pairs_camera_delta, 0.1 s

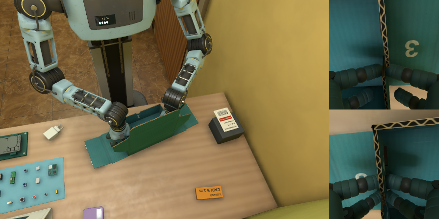R -192 139 938, -9 56 82, 91 -28 29, 0, tips 19 -6 108, 19 6 108, -19 7 125, -19 -7 125. L 18 82 992, -8 57 82, 92 -28 28, 0, tips 19 8 109, 19 -8 109, -19 -21 109, -19 21 109. Base. Camera 915, 11 -50 -86

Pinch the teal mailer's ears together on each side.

R: position x=-1 y=+1 z=+2 rotation rx=-0.1 ry=+0.1 rz=+0.2 thumb thumb_x=+0 thumb_y=+10 thumb_z=-8 index index_x=+0 index_y=-16 index_z=-15 middle middle_x=+0 middle_y=-9 middle_z=-5 ring ring_x=+0 ring_y=+10 ring_z=-5 | L: position x=-6 y=-9 z=+5 rotation rx=+4.7 ry=-1.8 rz=+1.1 thumb thumb_x=+0 thumb_y=-5 thumb_z=-4 index index_x=+0 index_y=+6 index_z=-5 middle middle_x=+0 middle_y=+2 middle_z=-2 ring ring_x=+0 ring_y=-2 ring_z=-2 | base forward=+0 left=+0 turn_left=+0.0
